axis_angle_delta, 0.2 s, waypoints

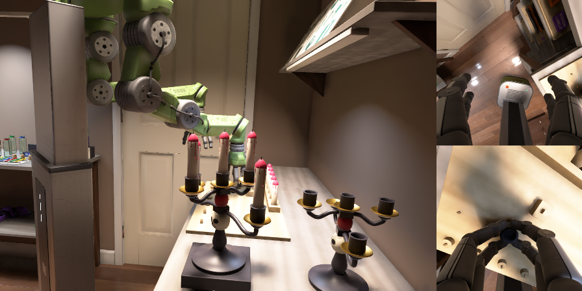R 508 -141 841, 0 0 -100, -26 -97 0, 4, tips 19 -10 146, 18 9 146, -18 11 145, -18 -10 146. L 547 181 965, 0 0 -100, 17 -99 0, 126, tips 18 74 147, 18 -74 147, -18 -74 147, -18 74 147. Base. Camera -342 -1008 1217, 64 75 -17, 76 -65 4

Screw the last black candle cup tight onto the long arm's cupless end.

right position: 0.0 0.0 0.0; gripper: 0.0; thumb: 0.0 0.3 -0.1; index: 0.0 -0.4 -0.1; middle: 0.0 -0.3 -0.1; ring: 0.0 0.4 -0.1
left position: 0.0 0.0 0.0; rotation: 0.21 -0.98 0.01 0.1
base: 0.0 0.0 0.0
